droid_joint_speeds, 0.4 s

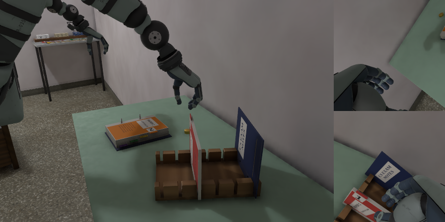R joints 151 24 18 106 39 -13 14, 535 -275 226, -4 21 -98, 82 -56 -15, 19, tips 13 24 105, 17 55 105, 4 55 105, -10 55 102. L joints 170 22 -32 107 -18 -28 -42, 466 401 278, -1 1 -100, -96 26 1, 50, tips 13 -8 105, 18 -70 105, 3 -71 105, -10 -71 102. Torso joints 672. Base. Camera 171 -893 488, 41 83 -37, 89 -46 -4

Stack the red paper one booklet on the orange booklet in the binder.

[-0.05, 0.10, -0.26, 0.13, -0.12, 0.53, -0.58, 0.77, 0.000, 0.000, 0.000, 0.000, 0.000, 0.000, 0.000, 0.000, 0.000, 0.000, 0.000, 0.000, 0.00, 0.00, 0.00, 0.00, 0.00, 0.00, 0.00, 0.38, 0.000, 0.000, 0.000, 0.000, 0.000, 0.000, 0.000, 0.000, 0.000, 0.000, 0.000, 0.000, 0.000, 0.000, 0.000, 0.000]
